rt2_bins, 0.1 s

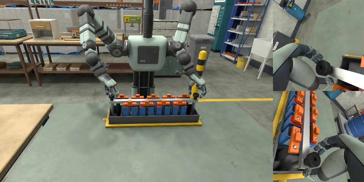R 456 -230 162, 0 0 -100, 58 81 0, 45, tips 12 11 105, 20 68 106, 5 68 105, -9 34 56. L 458 224 160, 1 -1 -100, -58 -81 0, 44, tips 12 -11 104, 20 -68 105, 6 -68 105, -9 -34 55. Base. Camera 1180 -146 572, -88 6 -47, 6 100 2

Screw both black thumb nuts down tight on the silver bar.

0 128 128 128 128 128 168 114 128 128 128 128 128 128 128 128 128 128 128 128 128 128 128 127 128 168 115 128 128 128 128 128 128 128 128 128 128 128 128 128 128 128
